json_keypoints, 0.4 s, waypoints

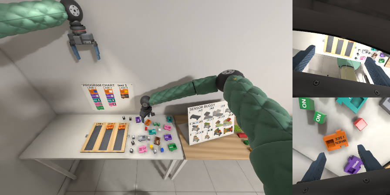R 705 6 64, 1 0 -100, -80 60 0, 70. L 756 351 576, 0 0 -100, 0 -100 0, 110. Camera 151 3 760, 77 0 -63, 0 -100 0
{"right": {"points": [703.7, 6.2, 184.2, 740.6, -20.7, 64.4, 668.5, 33.5, 64.0]}, "left": {"points": [756.0, 350.6, 695.6, 755.8, 285.6, 575.6, 755.8, 415.6, 575.6]}}

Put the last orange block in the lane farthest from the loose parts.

{"right": {"points": [707.0, -6.7, 181.1, 745.1, -31.7, 61.3, 670.2, 18.6, 60.9]}, "left": {"points": [756.1, 351.2, 694.9, 755.9, 286.2, 574.9, 755.9, 416.2, 575.0]}}
